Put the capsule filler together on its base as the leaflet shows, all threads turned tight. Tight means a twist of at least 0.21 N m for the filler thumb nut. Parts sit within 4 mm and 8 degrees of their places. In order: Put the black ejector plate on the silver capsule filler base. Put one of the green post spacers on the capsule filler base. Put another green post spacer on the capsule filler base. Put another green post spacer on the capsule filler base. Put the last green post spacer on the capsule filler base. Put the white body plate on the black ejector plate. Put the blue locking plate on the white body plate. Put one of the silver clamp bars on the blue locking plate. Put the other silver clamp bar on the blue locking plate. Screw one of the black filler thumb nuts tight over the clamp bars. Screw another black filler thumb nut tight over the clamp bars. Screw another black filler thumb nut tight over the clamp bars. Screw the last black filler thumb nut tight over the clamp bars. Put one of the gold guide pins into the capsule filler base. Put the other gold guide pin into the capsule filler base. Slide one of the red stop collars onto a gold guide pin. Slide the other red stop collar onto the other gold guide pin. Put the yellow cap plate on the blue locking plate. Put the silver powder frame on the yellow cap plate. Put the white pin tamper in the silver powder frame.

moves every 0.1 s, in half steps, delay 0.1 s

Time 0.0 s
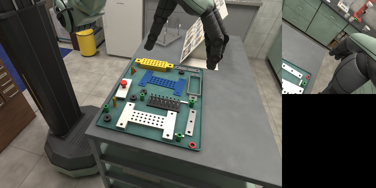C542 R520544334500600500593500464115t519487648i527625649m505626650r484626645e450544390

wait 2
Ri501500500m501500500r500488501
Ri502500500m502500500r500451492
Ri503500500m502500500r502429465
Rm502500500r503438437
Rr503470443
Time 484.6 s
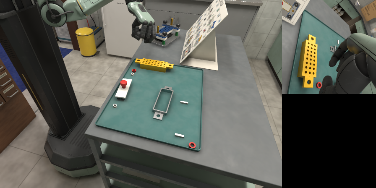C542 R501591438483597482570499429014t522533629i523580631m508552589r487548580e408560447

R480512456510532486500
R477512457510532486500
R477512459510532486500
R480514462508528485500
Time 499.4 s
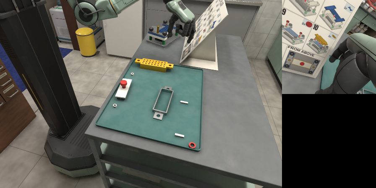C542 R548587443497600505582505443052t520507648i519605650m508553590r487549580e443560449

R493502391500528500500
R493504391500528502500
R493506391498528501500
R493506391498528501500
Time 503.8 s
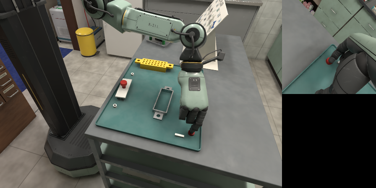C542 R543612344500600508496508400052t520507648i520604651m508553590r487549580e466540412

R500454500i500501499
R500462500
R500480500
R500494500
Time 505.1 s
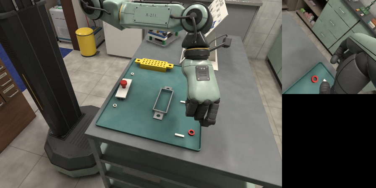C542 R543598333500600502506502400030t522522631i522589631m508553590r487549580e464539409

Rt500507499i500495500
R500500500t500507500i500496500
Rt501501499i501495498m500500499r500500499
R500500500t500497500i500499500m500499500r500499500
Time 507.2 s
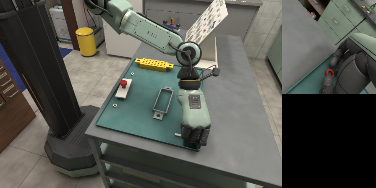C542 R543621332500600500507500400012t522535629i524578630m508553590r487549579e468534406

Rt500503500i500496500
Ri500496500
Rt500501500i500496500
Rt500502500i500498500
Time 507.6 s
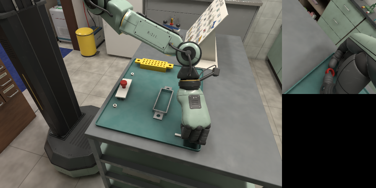C542 R543621332500600500507500400005t522538629i524573630m508553590r487549579e468534406

Rt500499499i500499499m500500499
Rt501501498i501498498m500500497r500500497
Rm500499496
Rt500503499i500497499m500500496r500500496
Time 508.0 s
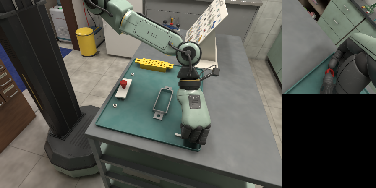C542 R543621332500600500507500400005t522538628i524572630m508553588r487549578e468535406

Ri500497500m500500496r500500497
R500492502t500504499i500496499m500500496r500500497
R499482506500498500500i501495499m500500496r500500497
R498474516500494500500t501506499i501494498m500500496r500501497
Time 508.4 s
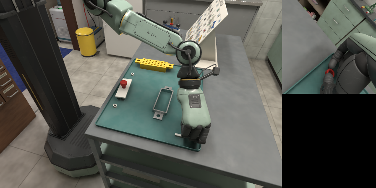C542 R543620332500600500507500400005t522538628i524572630m508552583r487549574e468535406

R498470533500488498500t501506498m500500497r500501497
R496470550500482500500t501507498i501493497m500500497r500501497
R494474567500478500500m500501497r500501497
R494478575500474500500
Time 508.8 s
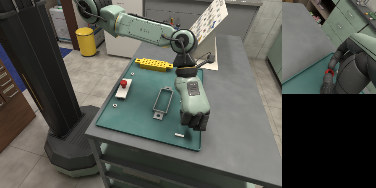C542 R542613340500600499518499402004t523538629i524572631m508552579r487550570e460544412

R491478586500470500500
R491474599502466500500t500508497m500501499r500501498
R491474605502464500500
R491474605502464500500
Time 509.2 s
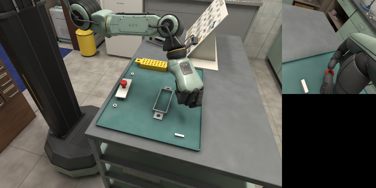C542 R540608360501600499540499408005t523539629i524572631m508554577r487551568e448555424

R491474605502464500500
R493476605502464500500
R493478605501462502500
R491478607501462502500
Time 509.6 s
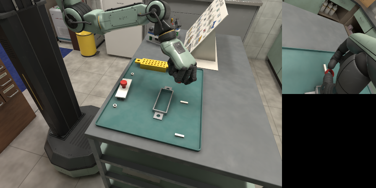C542 R538602383501600499563499423005t522539629i524572631m508554576r487551567e437561433

R491478607502464500500
R493478607502464500500
R493480607502462500500
R493482607504462501500
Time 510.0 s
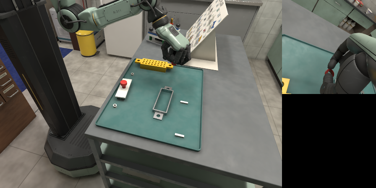C542 R536597406501600498582498443005t522539629i524572631m508554576r487551567e429564440

R492484609504462501500
R492484609502462500500
R491486607502462500500
R491488607502462500500
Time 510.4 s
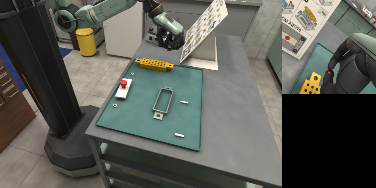C542 R534593430501600499595499469005t522539629i524572631m508554576r487551567e423565444

R493488607502462500500
R492490609502462500500
R492492609504464501500
R490492609504464501500
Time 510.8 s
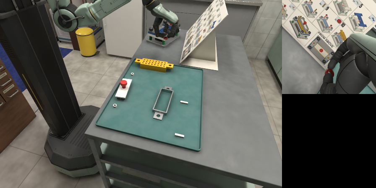C542 R532591453501600499600499496005t522539629i524572631m508554576r487551567e421565446

R491492607502462500500
R493492607502462500500
R493494607502462500500
R493494607502464500500
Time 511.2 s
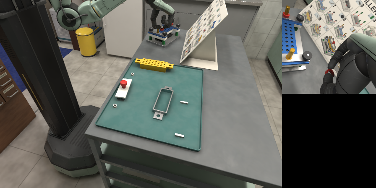C542 R530589476501600499597499524005t522539629i524572631m508554576r487551567e423565449

R493500595502468500500
R493506579502472500500
R495512554504480501500
R498518534502488500500
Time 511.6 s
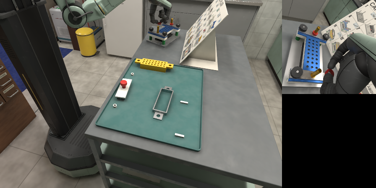C542 R528589495501600499589499545005t522539629i524572631m508554576r487551567e427564453

R500514516502494500500
R501506506
hold
hold
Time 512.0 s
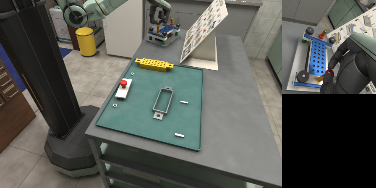C542 R528592499501600500587499549005t522539629i524572631m508554576r487551567e427564453

R499500498504500499500t501507497i502492495m500500499
R497502497506502499500
R498506500
R500508500502500500500
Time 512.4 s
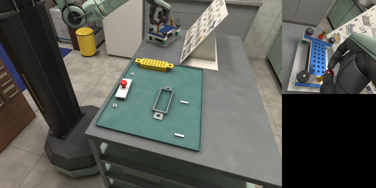C542 R528592499501600503588498548005t523539629i525571631m508554575r487551567e426564453

R500508500
R500510500
R500510500
R500508500
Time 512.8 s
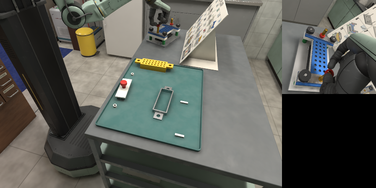C542 R528594499501600504588498548005t523538629i525571631m508554575r487551567e426564452

hold
hold
hold
R500510500
R500520498
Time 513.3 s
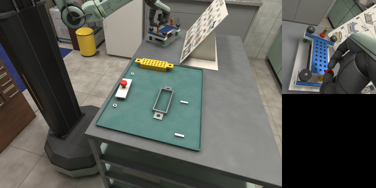C542 R528595499501600504588498548005t523538629i525571631m508554575r487551567e425565452

R500528500
R500530500
R498524500
R498516500
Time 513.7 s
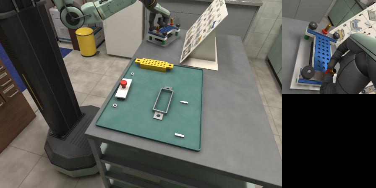C542 R528600499501600504588498548005t523538629i525571631m508554575r487551567e424565452

R500508500
hold
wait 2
Rt500505498i501495498
Rt500502499i500498499
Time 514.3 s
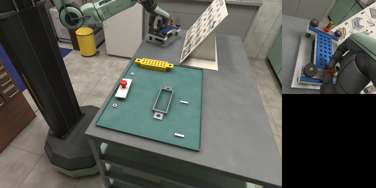C542 R528603499501600504588498548005t523538629i525571631m508554575r487551567e423565452

Rt500499500i500501500
R500498500
Rt500498500i500502500
Rt500497500i499504500m500499504r500499504
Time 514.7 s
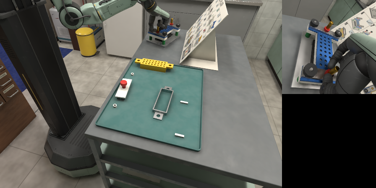C542 R528603499501600504588498548006t523538629i525572631m508554575r487551567e423565452

Rt500496500i499506500m500498508r500499506
Rt500498500m500499510r500499508
Rm500499508r500499507
Rm500500505r500498505
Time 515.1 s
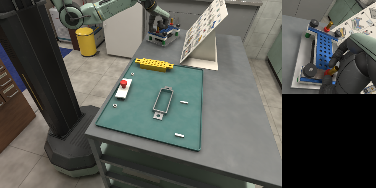C542 R528602499501600504588498548011t523534629i524577631m508552583r487550573e423565452

hold
hold
hold
R500498500
R500496500
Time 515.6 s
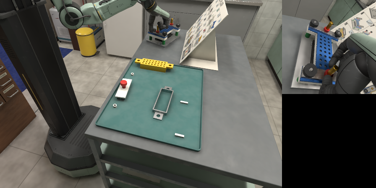C542 R528602499501600504588498548012t523535629i524578631m508552587r487548578e423565452

R500490500
R500480500
R500470500
R500464500m500500501r500500501
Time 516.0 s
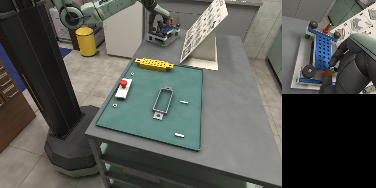C542 R528600499501600504588497548012t523535629i524578631m508552587r487548578e424565452

R500468500
R500476500m500500502
R500486500r500500501
hold
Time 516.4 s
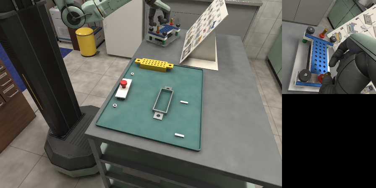C542 R528593499501600504588497548012t523535629i524578631m508552589r487548579e426564452

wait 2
Rt500499501i499501502m500500501
Rt500493508i499511512m499501513
Rt501480518i501528519m498512537
Rt501462518i503540516m499545555
